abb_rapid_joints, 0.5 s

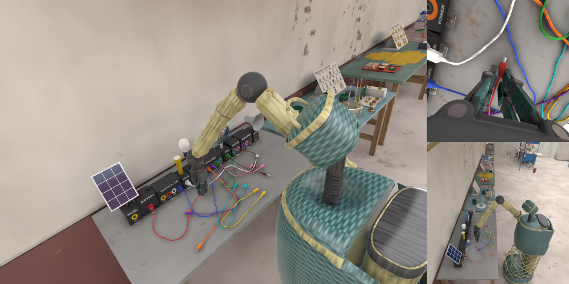R joints 137 -8 19 101 -12 -37 109, 723 10 51, 0 -1 -100, -98 -18 0, 12. Torso joints 548. Base. Camera -153 532 976, 68 -51 -52, -66 -74 -14
MoveAbsJ [137.0,-8.4,18.9,100.9,-12.0,-36.7,108.6], vmax, fine, tool0;
g_MoveTo 11.6;
Set_torso [547.8];
Set_base [0.0,0.0,0.0];

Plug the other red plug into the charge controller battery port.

MoveAbsJ [140.1,-8.1,24.2,97.7,-13.9,-44.0,100.6], vmax, fine, tool0;
g_MoveTo 0.0;
Set_base [0.2,0.0,0.0];
